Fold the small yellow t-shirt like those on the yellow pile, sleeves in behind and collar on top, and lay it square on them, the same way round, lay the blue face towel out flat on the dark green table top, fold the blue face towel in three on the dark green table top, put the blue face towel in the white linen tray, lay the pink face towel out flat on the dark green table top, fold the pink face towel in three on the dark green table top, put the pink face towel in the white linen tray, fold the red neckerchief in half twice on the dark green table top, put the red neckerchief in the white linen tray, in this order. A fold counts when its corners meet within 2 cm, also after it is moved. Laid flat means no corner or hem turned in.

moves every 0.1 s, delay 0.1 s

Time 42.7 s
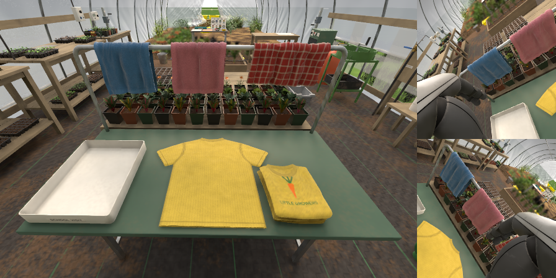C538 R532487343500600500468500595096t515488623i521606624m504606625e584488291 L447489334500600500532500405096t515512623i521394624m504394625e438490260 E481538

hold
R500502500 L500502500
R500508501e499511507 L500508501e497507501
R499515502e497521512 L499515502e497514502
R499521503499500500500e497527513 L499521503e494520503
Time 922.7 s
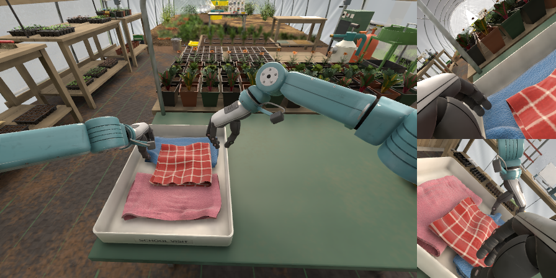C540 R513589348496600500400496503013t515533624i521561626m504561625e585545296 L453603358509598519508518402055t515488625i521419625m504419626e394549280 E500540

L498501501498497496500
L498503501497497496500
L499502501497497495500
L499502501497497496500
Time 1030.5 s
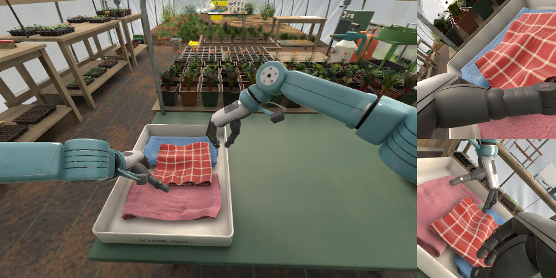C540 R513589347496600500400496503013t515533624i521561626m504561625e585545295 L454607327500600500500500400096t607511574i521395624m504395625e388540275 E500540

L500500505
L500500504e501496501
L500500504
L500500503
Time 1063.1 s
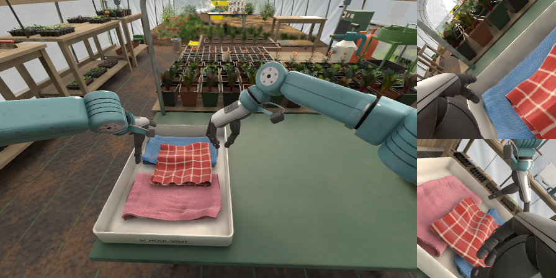C540 R513589347496600500400496503013t515533624i521561626m504561625e585545296 L453597353497600503500503400096t508511623i526361603m504388625e397537283 E500540

hold
Lt501494502
Lt502490502
Lt503482503
Lt503485502
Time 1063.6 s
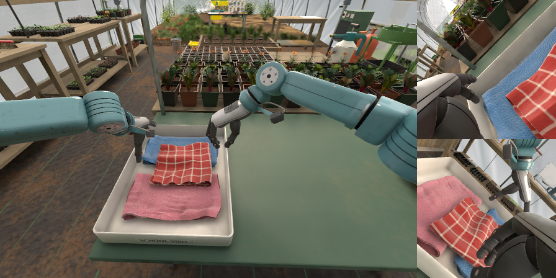C540 R513589347496600500400496503013t515533624i521561626m504561625e585545296 L453597353497600503500503400096t510504624i526361603m504388625e397537283 E500540

hold
Lt500498500
Lt499502500
Lt499504500
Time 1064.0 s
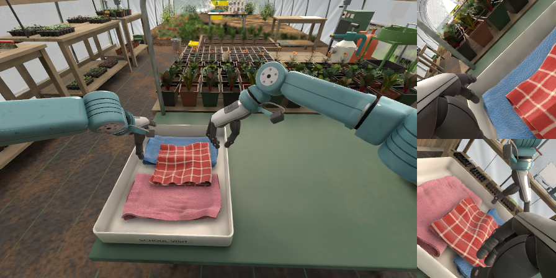C540 R513589347496600500400496503013t515533624i521561626m504561625e585545296 L453597353497600503500503400096t512493626i526361603m504388625e397537283 E500540

Lt500502500
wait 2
L500500500502499500500
L499501500503499500500
L498503500505499500500
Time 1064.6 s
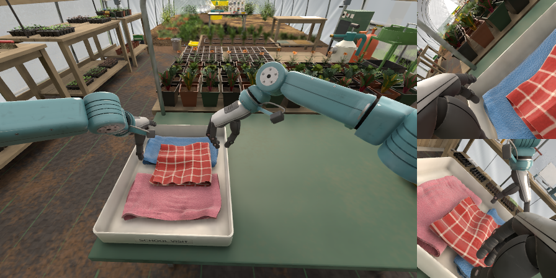C540 R513589347496600500400496503013t515533624i521561626m504561625e585545296 L453597353497600505501505400096t511495626i526361603m504388625e397537283 E500540

L498503500506499500500
L499503500506499501500
L499503501506498501500
L498503501506498500500
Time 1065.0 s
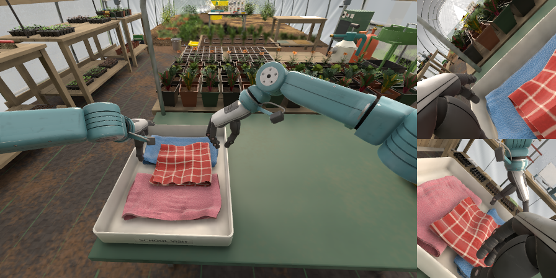C540 R513589347496600500400496503013t515533624i521561626m504561625e585545296 L453598353496599513502513401096t511495626i526361603m504388625e395539282 E500540

L498503500505499500500e497501498
L499502500504500500500
L500500501503499500500
hold
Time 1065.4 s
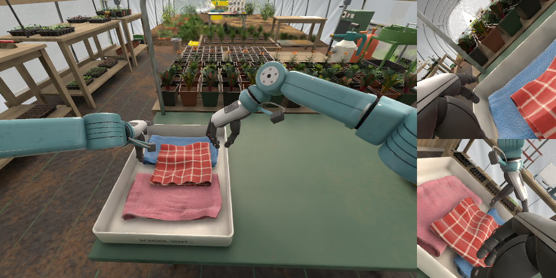C540 R513589347496600500400496503013t515533624i521561626m504561625e585545295 L452598354496598520503520402096t511495626i526361603m504388625e394539281 E500540

hold
L500501500
hold
hold
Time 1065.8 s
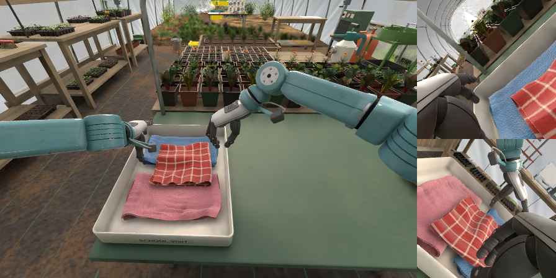C540 R513589347496600500400496503013t515533624i521561626m504561625e585545296 L452599354496598521504521402096t511495626i526361603m504388625e394540281 E500540

L500501501
L500502502
L501504503
L501505503500501500500
L501505504
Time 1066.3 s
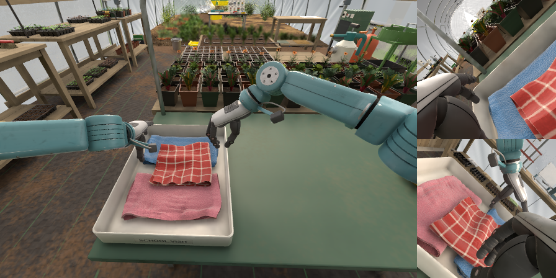C540 R513589347496600500400496503013t515533624i521561626m504561625e585545296 L452600355496598521504521402096t511495626i526361603m504388625e395540281 E500540

L500504504
L500504504
L500505504
L501505504
